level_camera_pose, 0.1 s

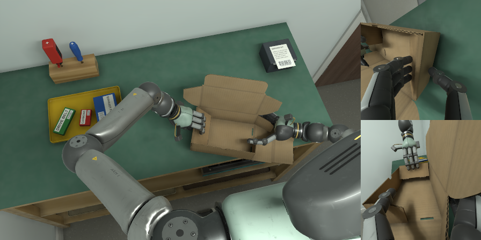R 275 1109 476, -98 10 16, 17 4 98, 110, tips 0 -64 145, 23 64 147, 0 63 147, -23 63 147. L 56 1120 476, 52 86 0, -85 51 11, 34, tips 0 25 145, 23 -26 147, 0 -26 147, -23 -27 147. Base. Camera 2004, 0 91 41, 100 0 0
R569777369402510516517504598110t500500500i500500500m500500500r500500500 L514780369552586500415551511034t500500500i500500500m500500500r500500500 B500500500

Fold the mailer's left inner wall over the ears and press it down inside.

R569778369402510517517503598109t500501501i500498500m500499500 L514782369537593501408537512041t500505500i500495499m500496499r500498500
